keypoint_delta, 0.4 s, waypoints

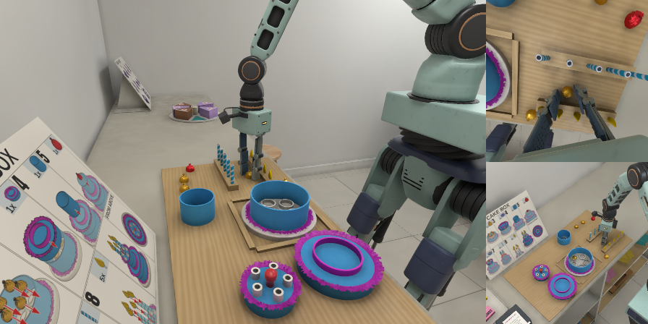R 26 352 736, 0 100 0, -68 0 73, 36. Base. Camera 383, 1 40 91, 100 -2 0

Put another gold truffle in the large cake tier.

R500500500490500510509500490
